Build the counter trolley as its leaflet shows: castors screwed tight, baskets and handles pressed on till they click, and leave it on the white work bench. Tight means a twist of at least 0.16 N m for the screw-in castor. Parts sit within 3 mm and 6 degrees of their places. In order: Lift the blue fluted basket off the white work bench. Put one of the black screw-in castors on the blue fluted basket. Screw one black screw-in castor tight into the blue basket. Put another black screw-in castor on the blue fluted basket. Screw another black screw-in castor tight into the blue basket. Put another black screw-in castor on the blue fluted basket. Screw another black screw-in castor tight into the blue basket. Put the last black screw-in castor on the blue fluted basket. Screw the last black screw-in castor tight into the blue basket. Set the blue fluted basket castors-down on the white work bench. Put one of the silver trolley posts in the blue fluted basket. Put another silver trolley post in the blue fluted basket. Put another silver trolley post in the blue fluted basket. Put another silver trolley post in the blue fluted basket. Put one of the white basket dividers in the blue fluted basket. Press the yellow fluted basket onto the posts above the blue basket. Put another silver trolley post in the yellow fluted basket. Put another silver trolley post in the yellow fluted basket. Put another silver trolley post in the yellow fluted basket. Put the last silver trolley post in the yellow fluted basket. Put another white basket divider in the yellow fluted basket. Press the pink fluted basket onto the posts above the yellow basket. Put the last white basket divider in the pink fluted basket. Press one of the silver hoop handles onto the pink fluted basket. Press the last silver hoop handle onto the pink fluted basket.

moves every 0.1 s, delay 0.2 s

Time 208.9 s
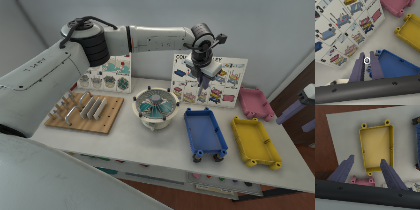C548 R631603316500600500408500539075e620532242 L557594365537589528561500421015e460530325 E523548

L518529497502505498500
L506520499501503499500
L500510501
hold
hold
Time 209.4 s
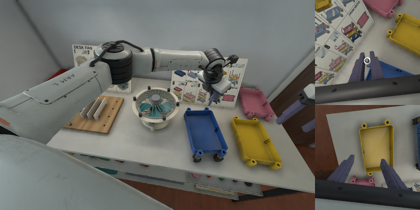C548 R631603316500600500408500539075e620532242 L572608361542587526553500415015e472540321 E523548

hold
hold
L500500500
L499500500
hold
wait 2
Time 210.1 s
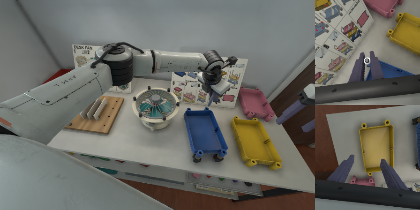C548 R631603316499600500408500539075e620532242 L571609362542587526553500415015e472540321 E523548

L500505499
L500510499
L499513500
L500513500
L500512500501500499500
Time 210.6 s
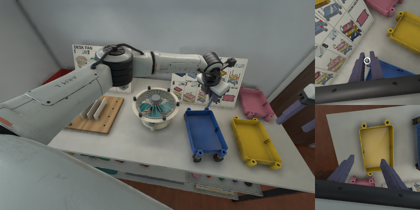C548 R631603316499600500408500539075e620532242 L571611362542587526553500415015e472541321 E523548

L500510500
L500508500500500500500
L500506500
L500503500
hold
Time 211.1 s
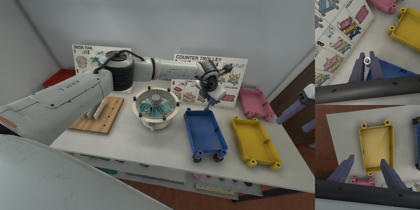C548 R631603316500600500408500539075e620532242 L571617362543586527553500415015e472544321 E523548

hold
L499502500500500500523
hold
hold
hold
hold
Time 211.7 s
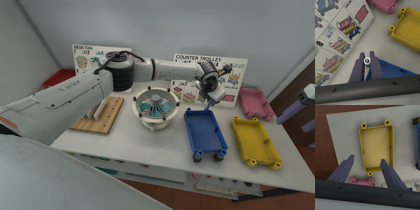C548 R631603316500600500408500539075e620532242 L571618362543586527553500415015e472545321 E523548

hold
L500496500
L500489500
L500477500
L500464500
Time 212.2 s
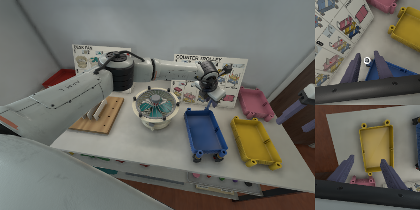C548 R631603316499600500408500539075e620532242 L571617362543586527553500415038e472545321 E523548

L498455500499499500500
L495451500498498500500
L482458502497496501500e486474505
L465473504496493501500e471479509
L451487506495490501500e457486510
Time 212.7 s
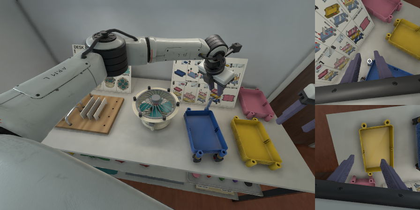C548 R631603316499600500408500539075e620532242 L569595362542587526555499416038e469534323 E523548

L447495506494489501500
L446500506493488501500
L446502506493488501500
L446505506494488501500
L446506506494487501500
